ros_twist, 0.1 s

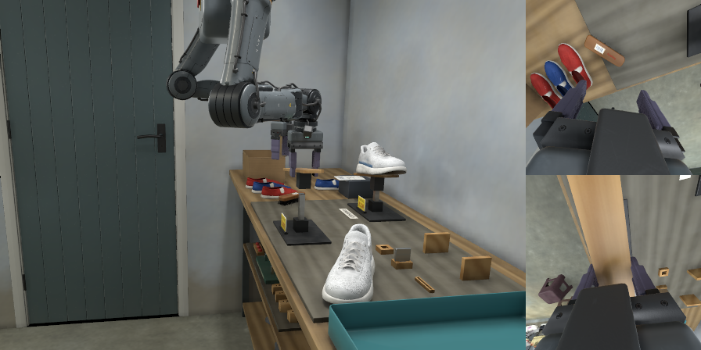R 207 -72 202, 0 0 -100, 100 0 0, 57. L 210 272 199, 0 0 -100, -55 -84 0, 94. Base. Camera -135 -1321 463, 17 96 -21, 99 -17 2

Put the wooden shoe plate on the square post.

right_twist: {linear: {x: -0.008, y: 0.007, z: -0.029}, angular: {x: 0.00, y: 0.00, z: 0.00}}
right_gripper: {position: 0.048}
left_twist: {linear: {x: 0.000, y: 0.000, z: 0.000}, angular: {x: 0.00, y: 0.00, z: 0.00}}
left_gripper: {position: 0.094}
cmd_vel: {linear: {x: 0.000, y: 0.000}, angular: {z: 0.00}}
